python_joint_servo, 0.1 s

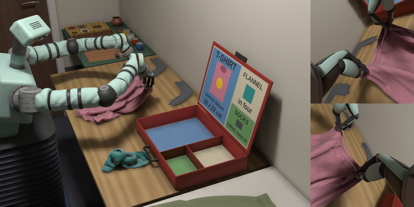R joints 99 46 -64 73 98 -78 48, 695 -90 894, -7 0 -100, 91 42 -6, 0, tips 12 33 105, 18 42 106, 3 40 105. L joints 95 40 -53 70 93 -86 48, 698 73 897, -7 0 -100, -90 43 6, 0, tips 11 -41 102, 17 -35 103, 2 -43 107. Torso joints 123. Base. Camera 49 -1792 1882, 32 80 -51, 92 -38 -2
right.servo_j([1.733, 0.804, -1.114, 1.270, 1.714, -1.365, 0.835])
right.gripper.move(0.000)
right.move_thumb(0.012, 0.033, 0.105)
right.move_index(0.018, 0.042, 0.106)
right.move_middle(0.003, 0.040, 0.105)
left.servo_j([1.658, 0.699, -0.918, 1.222, 1.619, -1.500, 0.836])
left.gripper.move(0.000)
left.move_thumb(0.011, -0.041, 0.102)
left.move_index(0.017, -0.035, 0.103)
left.move_middle(0.002, -0.043, 0.107)
torso.move(0.123)
base.move(0.000, 0.000, 0.000)

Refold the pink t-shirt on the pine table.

right.servo_j([1.722, 0.750, -1.116, 1.164, 1.713, -1.352, 0.787])
right.move_thumb(0.019, 0.073, 0.080)
right.move_index(0.014, 0.014, 0.089)
right.move_middle(0.004, 0.027, 0.096)
left.servo_j([1.656, 0.649, -0.922, 1.114, 1.606, -1.476, 0.785])
left.move_thumb(0.018, -0.071, 0.081)
left.move_index(0.014, -0.016, 0.089)
left.move_middle(0.005, -0.026, 0.096)
